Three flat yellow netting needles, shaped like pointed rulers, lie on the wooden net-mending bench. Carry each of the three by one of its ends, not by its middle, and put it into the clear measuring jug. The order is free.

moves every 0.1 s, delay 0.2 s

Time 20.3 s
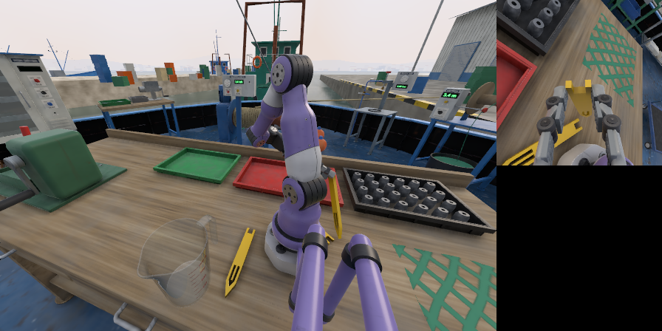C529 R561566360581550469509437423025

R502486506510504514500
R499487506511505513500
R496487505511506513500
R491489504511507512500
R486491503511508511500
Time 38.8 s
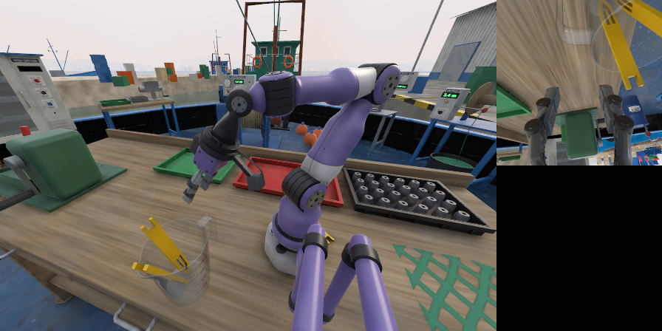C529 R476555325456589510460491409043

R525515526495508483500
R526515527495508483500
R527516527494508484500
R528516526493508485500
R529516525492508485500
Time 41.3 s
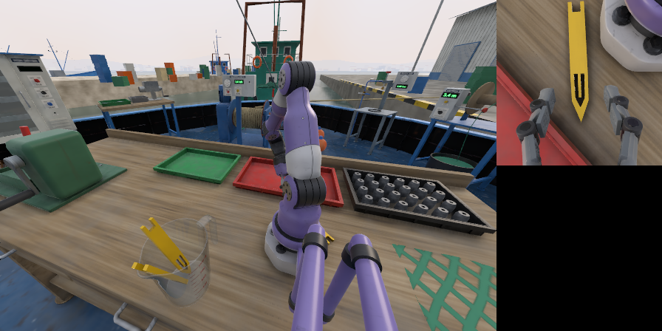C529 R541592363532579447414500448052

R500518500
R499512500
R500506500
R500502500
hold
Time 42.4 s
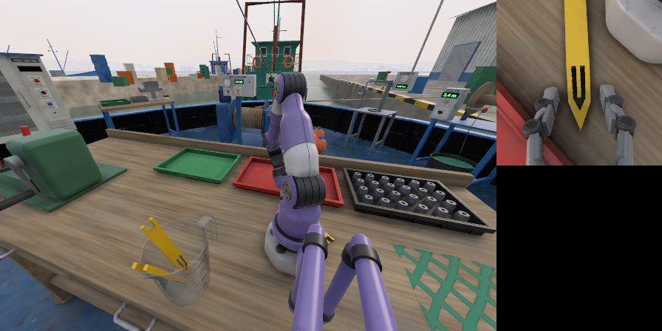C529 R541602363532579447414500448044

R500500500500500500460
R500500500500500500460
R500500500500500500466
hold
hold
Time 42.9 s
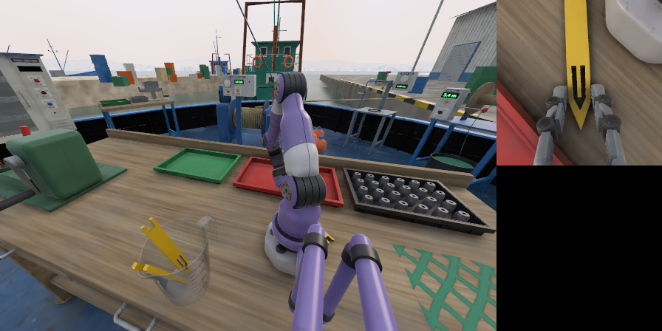C529 R541602363532579448414500448025

hold
R500491500
R499481500500499500500
R495472501501496502500
R491467502502493504500
R485468502504490506500
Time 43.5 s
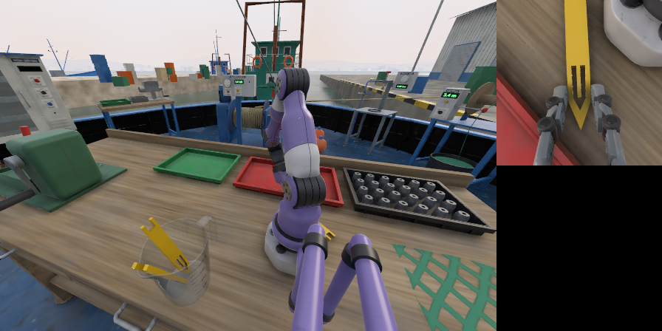C529 R540596363532579448415500447025

R480473502505487508500
R478477501506486509500
R476478501506486510500
R474479500506486510500
R473479498506485510500
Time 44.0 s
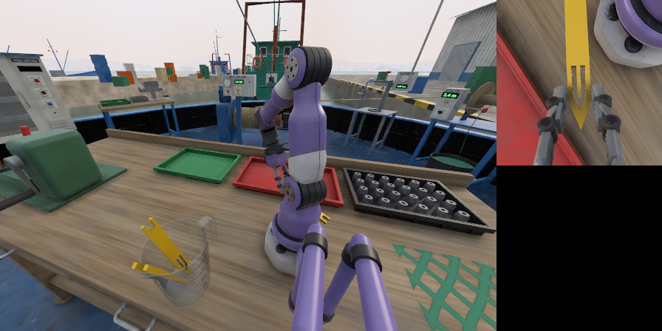C529 R531581364531588464429496429025

R473479496506486510500
R472478495506486511500
R472478494506486511500
R471479492506486511500
R471479490506486511500
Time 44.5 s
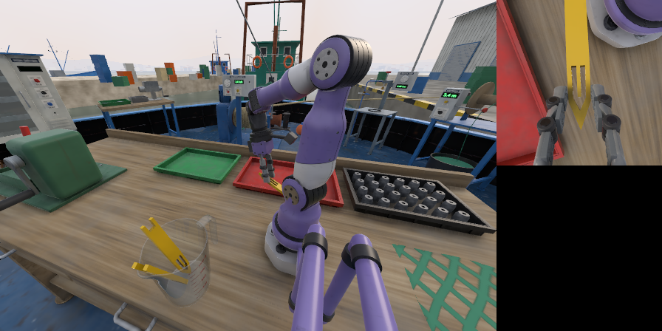C529 R516569363520596483452494412025

R471477487506486511500
R471476483506486511500
R471476479505486511500
R471475474505486511500
R472474469504486511500
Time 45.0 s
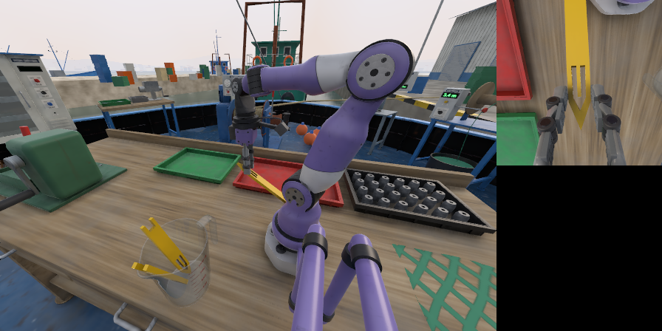C529 R500557355504600498477499403025

R473473464503486512500
R473473462502486513500
R474474461500486513500
R475474459499485512500
R475475459498485512500
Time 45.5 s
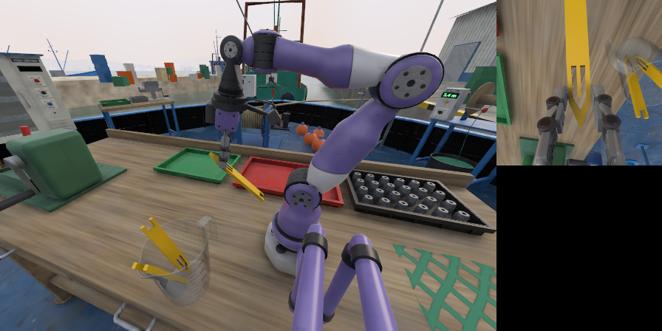C529 R486541337482598504503504400025

R476477459496486513500
R477479461495486512500
R477481463495485512500
R477485465494485511500
R478489467493486510500
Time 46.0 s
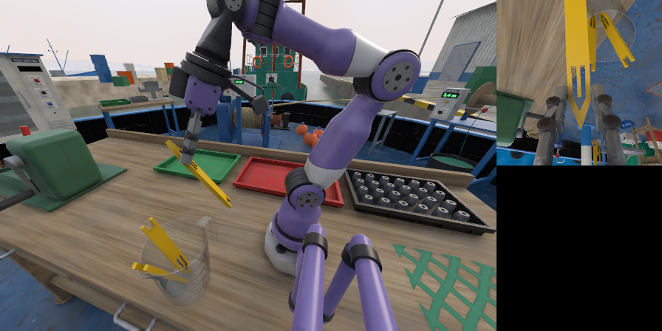C529 R474528317461592492528504404025

R482494474494488509500
R488498483495491506500
R494499491497496503500
hold
R499500499
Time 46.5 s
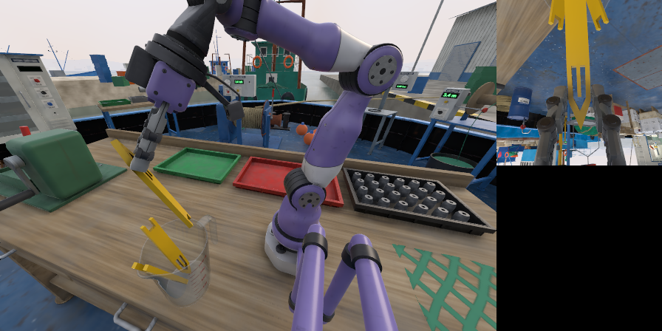C529 R465524303452584475547500412025

hold
R500500500
R500502500
R500511500
R500522500
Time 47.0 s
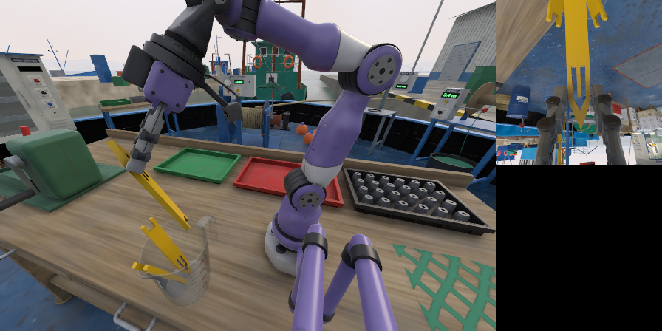C529 R465524303452584474547500412025

R500536500
R500547500
R501552501
R501551501
R501545501
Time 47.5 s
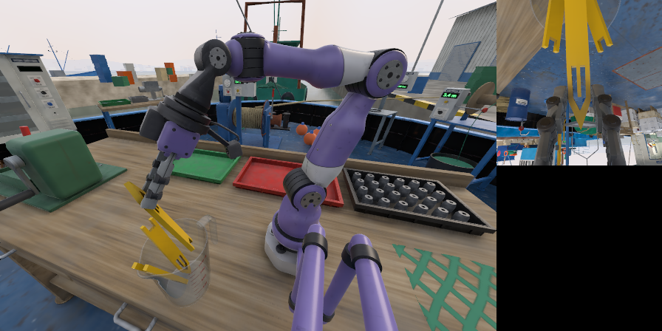C529 R465542303451583474547500412025

R501538500
R501529500
R501521500
R500514500
R500509500
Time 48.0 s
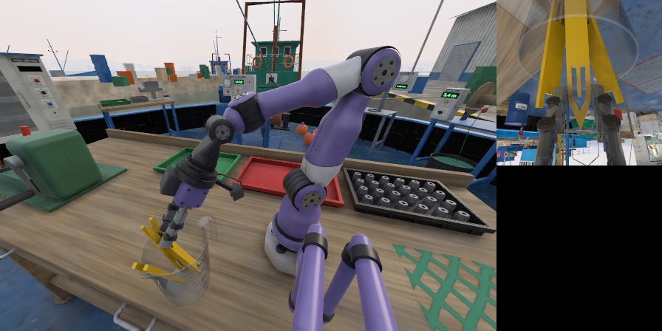C529 R465563303451584474547500412025

R500504500
hold
hold
R500500500500499500517
hold
hold
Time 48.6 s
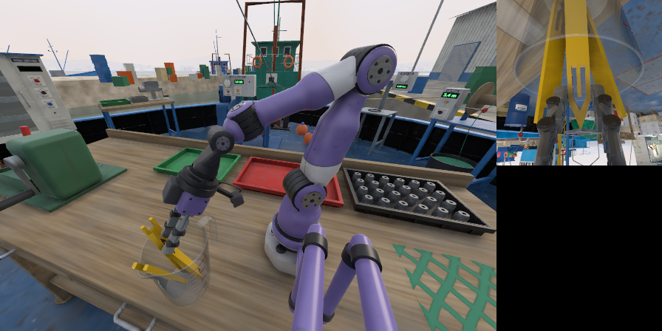C529 R465566303452584474547500412025

hold
hold
hold
R501498500
R504491502
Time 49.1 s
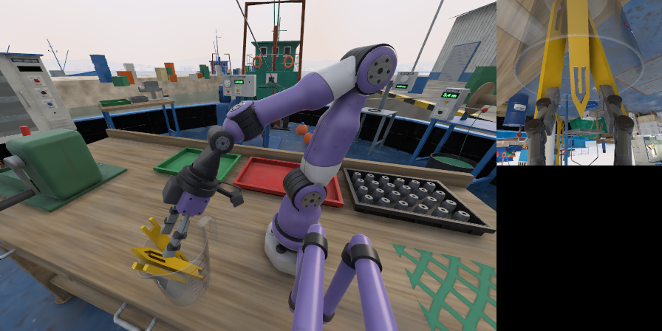C529 R465566303452584474548500412042

R508481504
R509469505
R508459504500500500540
R506455503
R505457502
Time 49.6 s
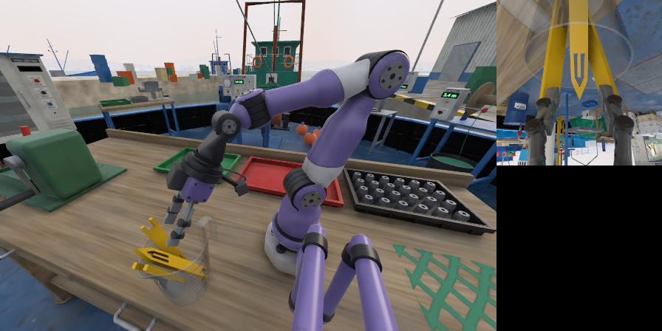C529 R467560304452584474548500412042

R504465502
R502475502
R501487501
R500496500
hold
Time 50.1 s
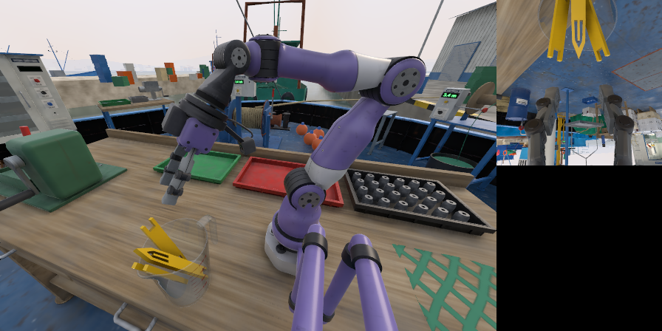C529 R470538306451583474548500412045

hold
hold
hold
hold
hold
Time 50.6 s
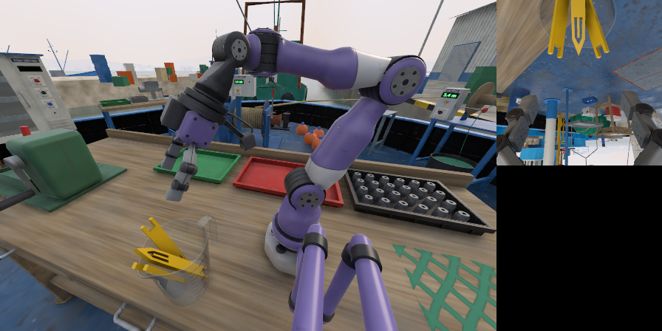C529 R470537306452583474548500412082

hold
hold
hold
hold
hold
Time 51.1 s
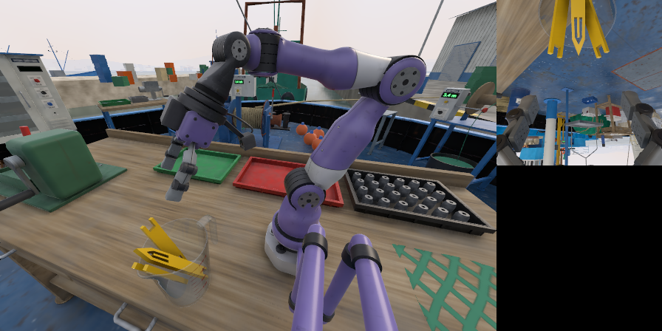C529 R470537306452583474548500412082

done
